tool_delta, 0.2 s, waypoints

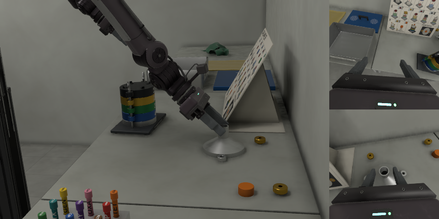R 133 371 1004, 70 68 -19, -26 0 -96, 50. L -157 201 1599, 71 70 -6, -9 0 -100, 95. Base. Camera 438, -2 30 95, 100 5 0

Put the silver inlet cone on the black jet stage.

R496500508500500500500 L500500500 B500500500
